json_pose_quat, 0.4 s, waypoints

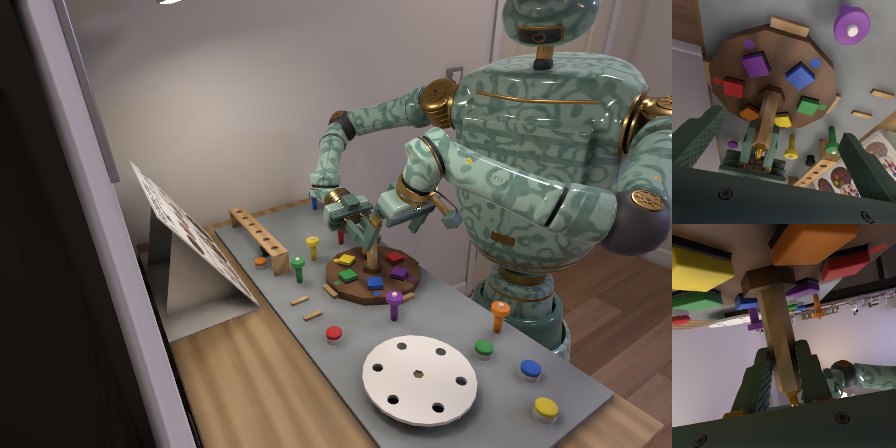R 435 -176 107, 19 92 -34, -98 20 -1, 24. L 469 -85 165, -8 -46 -89, 99 -16 0, 110. Base. Camera 1019 376 550, -59 -67 -45, -73 68 -5
{"right": {"position": [0.435, -0.176, 0.107], "rotation": [0.447, -0.519, 0.633, 0.361], "gripper": 0.024}, "left": {"position": [0.469, -0.085, 0.165], "rotation": [0.155, 0.741, 0.628, -0.182], "gripper": 0.110}, "base": [0.000, 0.000, 0.000]}

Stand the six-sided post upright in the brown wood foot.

{"right": {"position": [0.435, -0.177, 0.101], "rotation": [0.446, -0.520, 0.633, 0.362], "gripper": 0.013}}
